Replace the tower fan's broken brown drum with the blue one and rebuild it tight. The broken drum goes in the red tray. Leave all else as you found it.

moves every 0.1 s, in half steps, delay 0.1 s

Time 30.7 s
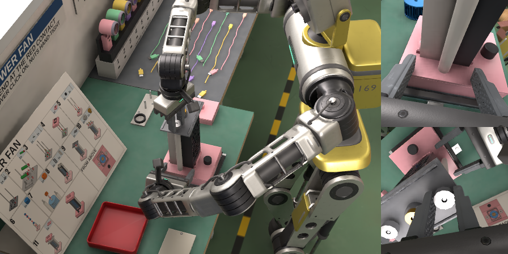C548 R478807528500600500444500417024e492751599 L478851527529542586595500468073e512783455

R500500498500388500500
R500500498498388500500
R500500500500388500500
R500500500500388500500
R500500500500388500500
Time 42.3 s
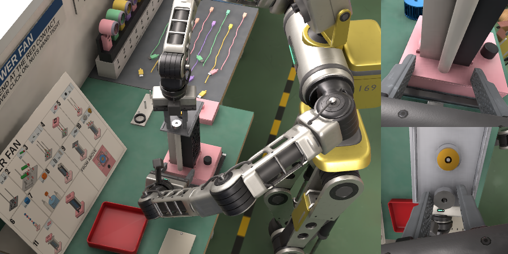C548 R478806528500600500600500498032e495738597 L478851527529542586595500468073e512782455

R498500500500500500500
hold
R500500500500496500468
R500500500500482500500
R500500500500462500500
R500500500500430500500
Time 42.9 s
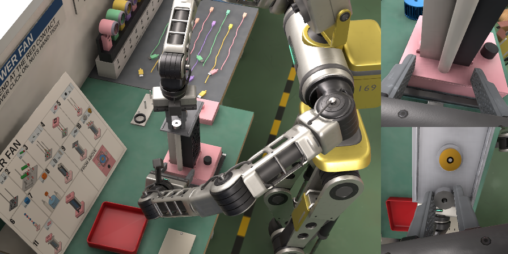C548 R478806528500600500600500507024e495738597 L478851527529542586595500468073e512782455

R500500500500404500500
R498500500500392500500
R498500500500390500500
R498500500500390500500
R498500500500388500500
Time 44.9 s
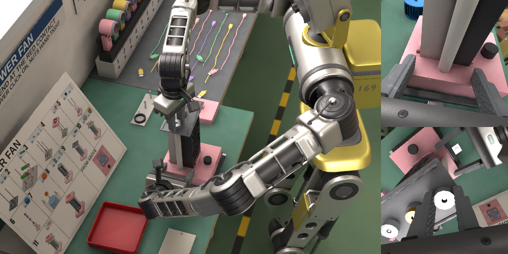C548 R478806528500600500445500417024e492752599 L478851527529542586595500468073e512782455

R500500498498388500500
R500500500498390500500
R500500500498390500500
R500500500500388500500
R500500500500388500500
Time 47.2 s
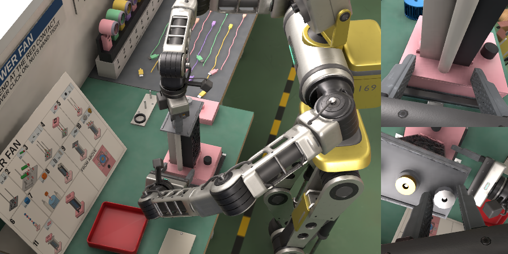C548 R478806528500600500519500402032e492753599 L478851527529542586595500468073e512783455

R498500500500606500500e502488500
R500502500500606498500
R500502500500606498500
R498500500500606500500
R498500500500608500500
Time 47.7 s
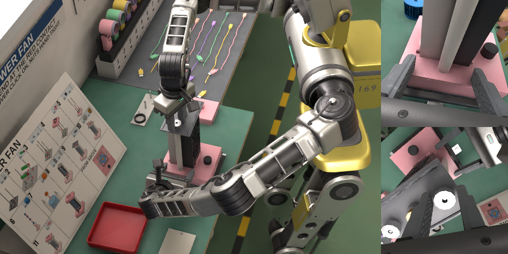C548 R478806528500600500428500431032e492751599 L478851527529541586595500468073e512783455

R500500500500608500500
R500500500500606500500
R500502500500606500500
R498502500500606500500
R498502500500606500500e502486498
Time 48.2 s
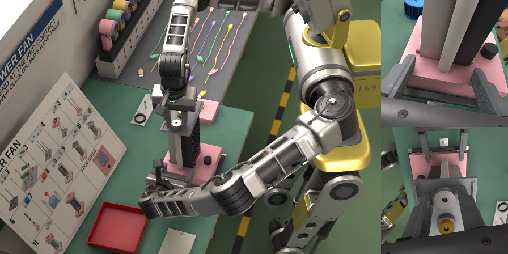C548 R478806528500600500403500524032e492749599 L478851527529542586595500468073e512783455

R498500500500606500500
R500500500500606500500
R500500500500606500500
R500500500500606500500
R498502500500606500500
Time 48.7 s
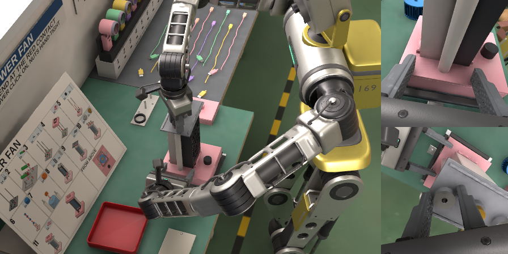C548 R478806528500600500467500594032e493746598 L478851527529542586595500468073e512783455

R498502500500606500500
R500500500500600500500
R500500500500564500500
hold
hold
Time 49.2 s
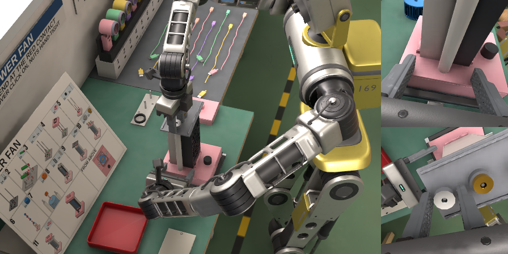C548 R478806528500600500551500586032e494743598 L478851527529542586595500468073e512783455

hold
R500500500500482500468
R500500500500460500500
R498502500500432500500
R498502500500408500500
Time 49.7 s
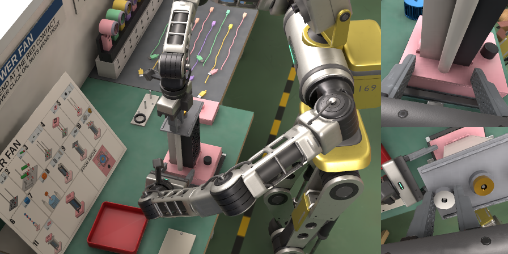C548 R478806528500600500539500592025e494743598 L478851527529542586595500468073e512783455

R498502500500396500500
R498502500500394500500
R498502500500394500500
R498502500500394500500e500502502
R498502500500392500500
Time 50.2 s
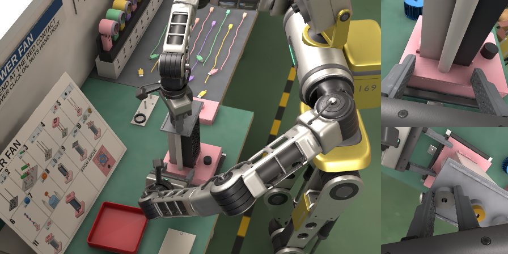C548 R478806528500600500449500586024e493747599 L478851527529542586595500468073e512783455

R498502498500392500500
R498502498500394500500
R498502498500394502500
R498502500500394500500
R498502498500394500500
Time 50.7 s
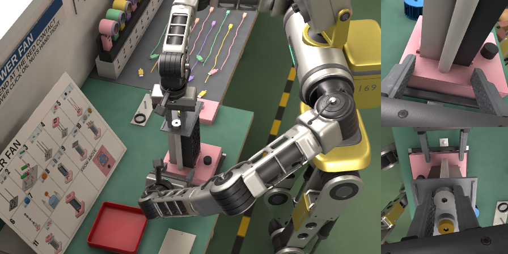C548 R478806528500600500400500504024e492749599 L478851527529542586595500468073e512783455

R500502498500392502500
R500502498500392502500
R500502498500394502500
R500502498500394500500
R500502498500392500500
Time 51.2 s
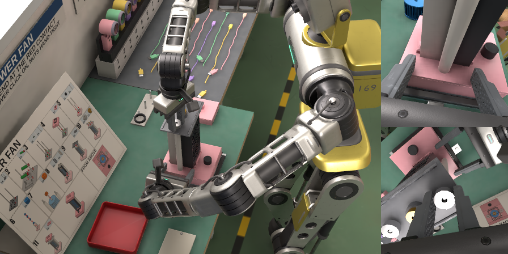C548 R478806528500600500443500418024e492751599 L478851527529542586595500468073e512783455

R500502500498392502500
R500502500498394500500
R500502500500394500500
R500502500500394502500
R500502500498394500500
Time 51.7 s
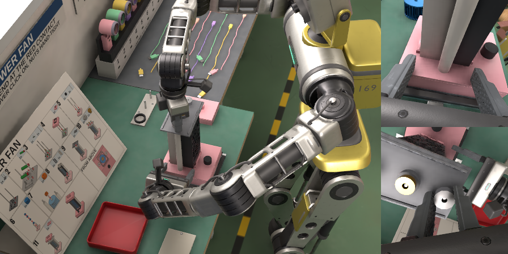C548 R478806528500600500538500408024e492753599 L478851527529542586595500468073e512783455

R500502500498392500500
R500500500500400500500
R500500500500438500500
R500498500498478500500
hold
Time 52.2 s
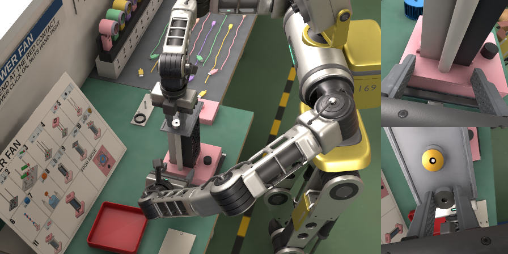C548 R478806528500600500595500469024e492755599 L478851527529541586595500468073e512783455

R500496500
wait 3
R500496500500518500510
R500496500500540500508
R500498500498566500500
R498502500498590500500
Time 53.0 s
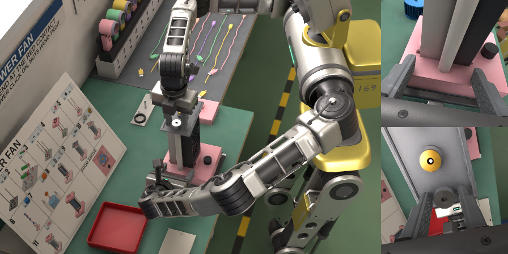C548 R478805528500600500590500457032e492754599 L478851527529542586595500468073e512782455

R498504500500600500500e502488502
R500502500500602500500
R500502500500604498500
R498502500498604498500
R498502500500602500500
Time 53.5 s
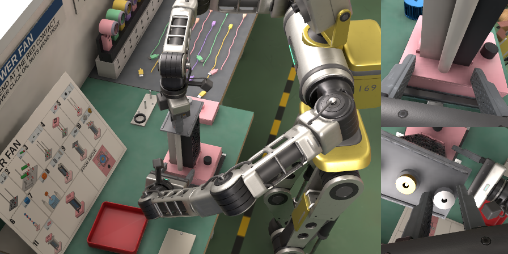C548 R478806528500600500522500402032e492752599 L478851527529542586595500468073e512783455

R500502500500602500500
R500502498500604500500
R500502500500596500500
R500500500500560500500
hold
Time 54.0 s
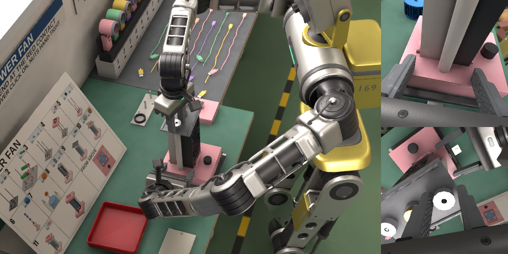C548 R478806528500600500433500425032e492751599 L478851527529542586595500468073e512783455

hold
R498500500500500500500
hold
R498502500500498500467
R500502500500482500500
R498502500500462500500
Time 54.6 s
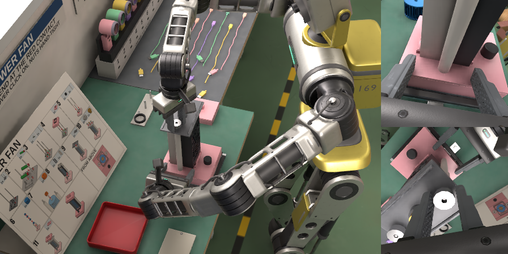C548 R478806528500600500427500432025e492751599 L478851527529542586595500468073e512783455

R498502500500434500500
R498502500500410500500
R498502500500398500500
R498502500500396500500
R500502500500398500500
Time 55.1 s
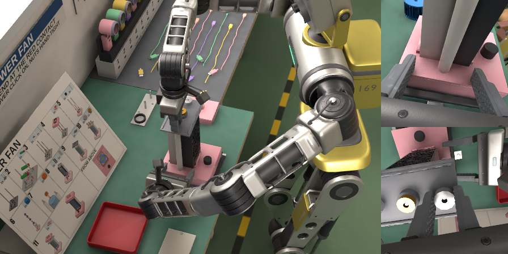C548 R478806528500600500484500401024e492752599 L478851527529542586595500468073e512783455

R500502500500398500500
R498502500500396500500
R498502500500396500500
R500502500500398500500
R500500500500404502500
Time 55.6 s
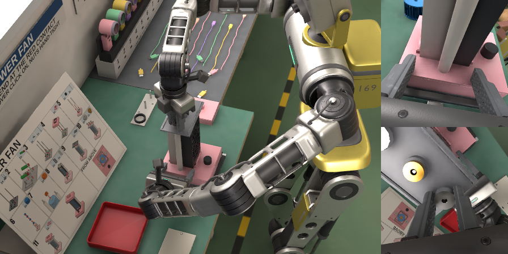C548 R478806528500600499572499431024e492754599 L478851527529542586595500468073e512783455

R498500500500440502500
R498498500500478500500
hold
R500498498
hold
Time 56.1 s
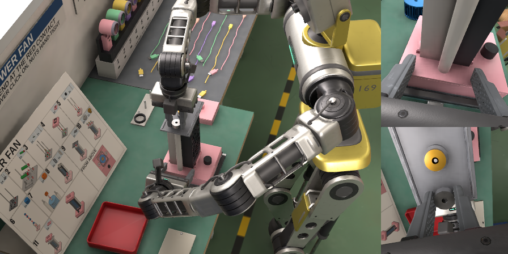C548 R478806528500600499596500471024e492755599 L478851527529542586595500468073e512783455

R498498500
hold
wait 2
R500494500
R500488500
R500480500
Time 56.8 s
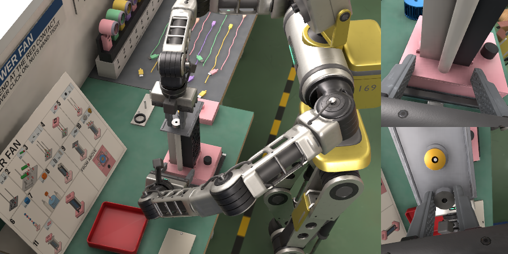C548 R478805528500600499596500471024e492754599 L478851527529542586595500468073e512783455

R498476500500502500500
R498480502500514500500
R495486503500526500500
R491490507500532500500
R488494510500534498500
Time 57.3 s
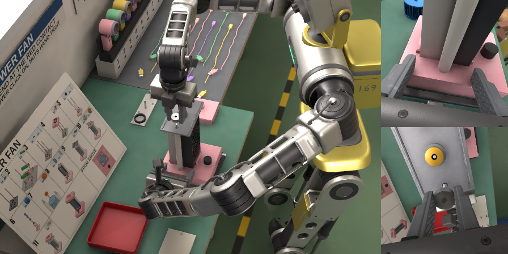C548 R478800528500600499592500461024e492751599 L478851527529542586595500468073e512783455

R488496512500536498500
R488498514500538500500
R485500516500538500500
R485500516500536500500e500490510
R486502514500536500500
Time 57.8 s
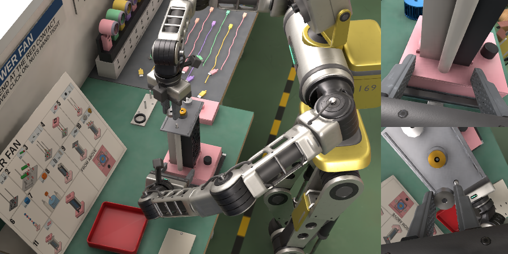C548 R475798532500600499573500432024e492751602 L478851527529542586595500468073e512783455

R486502514500536500500
R483502516500536500500
R483502518500536500500
R483502518500538500500
R483504518500538500500
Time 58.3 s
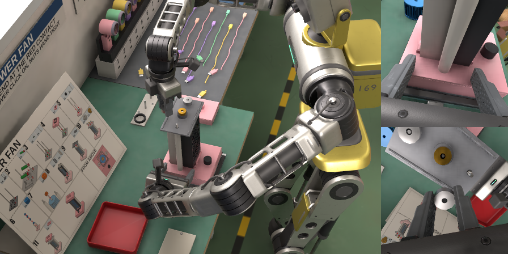C548 R471799536500600499546500411024e492749605 L478851527529542586595500468073e512782455

R483504516500536500500
R483504516500536500500
R483504518500536500500
R481506517500536500500
R481506517500536500500
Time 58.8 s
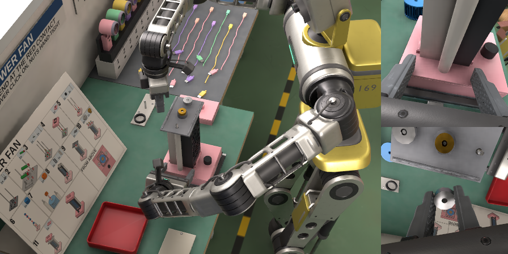C548 R466800541500600499513499401024e492750609 L478851527529542586595500468073e512782455

R483506518500536498500
R483508518500536500500
R483510518500538500500
R483512518500538500500
R483514518500536500500
